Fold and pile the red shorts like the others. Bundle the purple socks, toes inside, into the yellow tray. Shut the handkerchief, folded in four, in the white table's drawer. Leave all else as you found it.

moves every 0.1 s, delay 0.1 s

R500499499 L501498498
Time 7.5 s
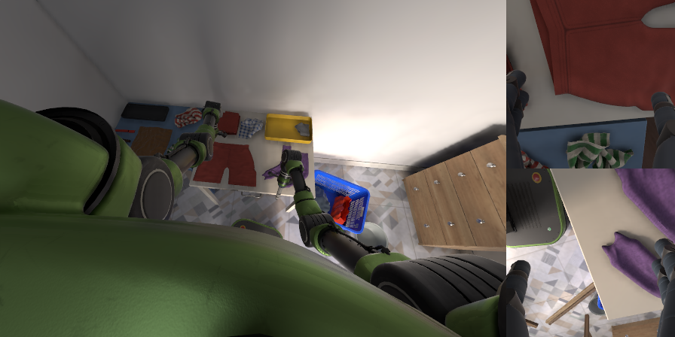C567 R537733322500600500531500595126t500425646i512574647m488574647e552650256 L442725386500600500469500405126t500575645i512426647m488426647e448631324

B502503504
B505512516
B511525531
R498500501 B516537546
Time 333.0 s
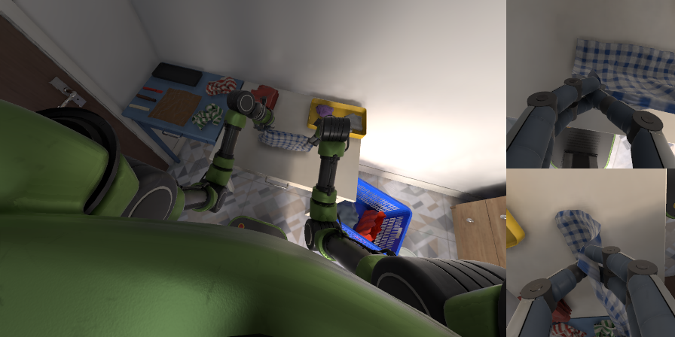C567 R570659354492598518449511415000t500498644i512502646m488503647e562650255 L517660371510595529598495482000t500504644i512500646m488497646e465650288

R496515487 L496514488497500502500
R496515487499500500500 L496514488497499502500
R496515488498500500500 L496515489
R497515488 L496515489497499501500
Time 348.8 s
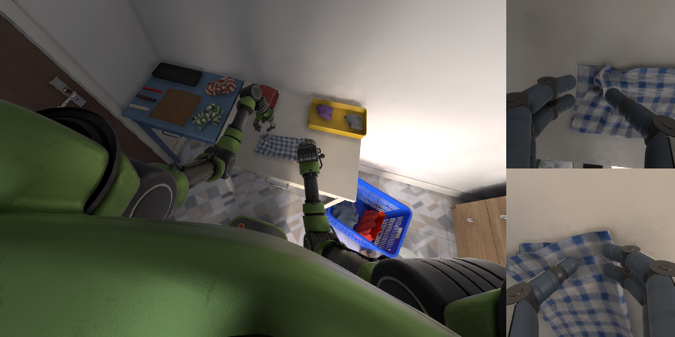C567 R568705354507598516460518410025t500479646i512520647m488520647e557655242 L516694391500600500597500476030t500524645i512477646m488477646e470639314

R501499497
R500496497
R501491496
R501487496
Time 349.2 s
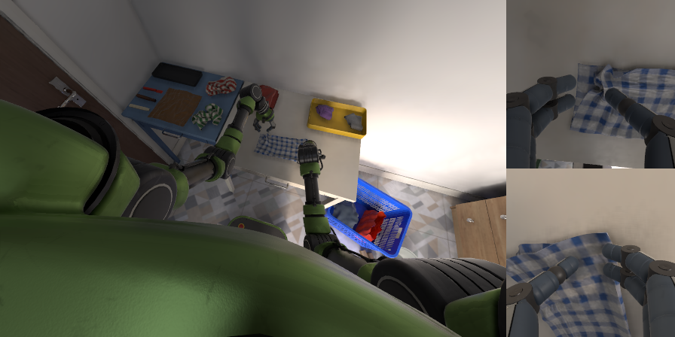C567 R569705353507598516460517410025t500479646i512520647m488520647e557655241 L516694391500600500597500476030t500524645i512477646m488477646e470639314

R500483497
R500481498
R500480500
R501481501
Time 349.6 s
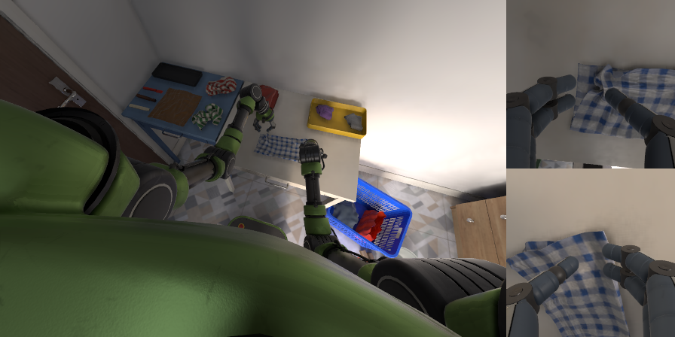C567 R572698354507598516460518410025t500479646i512520647m488520647e561652243 L519692393500600500597500477030t500524645i512477646m488477646e473636315

R501484502
R500489501
R500494500
hold
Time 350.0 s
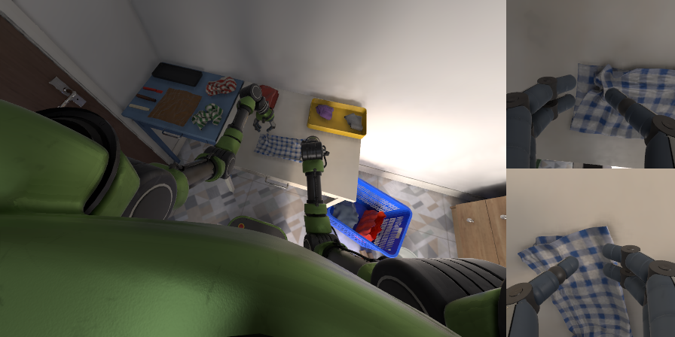C567 R569696352507598516460518410025t500479646i512520647m488520647e557655242 L516694391500600500597500476030t500524645i512477646m488477646e470639314

hold
hold
R501499501499499501500t500492500i500508500m500508500
R502499504498499501500t500487500i500513500m500513500
R503500509496499502500
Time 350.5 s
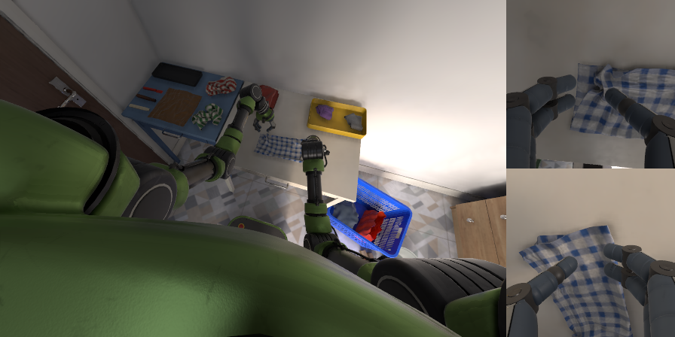C567 R569695353507599515460517410032t500475646i512524647m488523647e557655242 L516694391500600500597500476030t500524645i512477646m488477646e470639314

R504500513494499502500
R505500516493499503500
R506500518492499503500
R506501520492499504500
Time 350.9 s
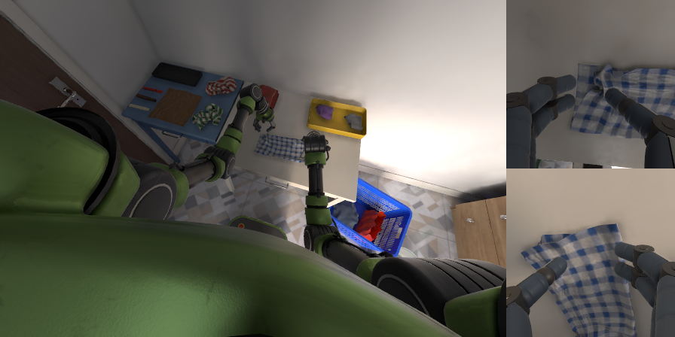C567 R573693359504599509461510408050t500466646i512533647m488533647e561651251 L519692393500600500597500477030t500524645i512477646m488477646e473636315

R506501521492498503500
R506502522491498504500
R506503522491498503500
R506503523491498504500
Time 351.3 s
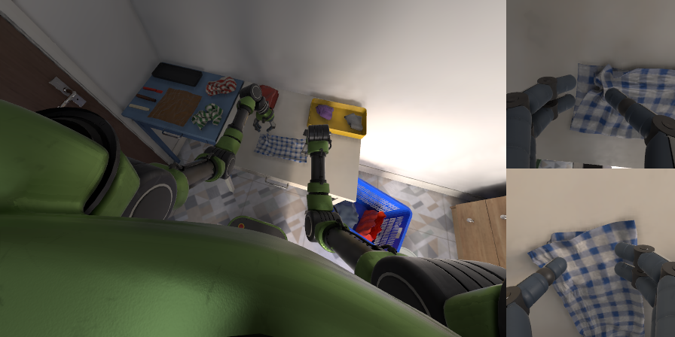C567 R572696363500600500462500407050t500466646i512533647m488533647e559650259 L516694391500600500597500476030t500524645i512477646m488477646e470639313

R505504523492499504500
R505506524493499503500
R505509524494499502500
R504515522
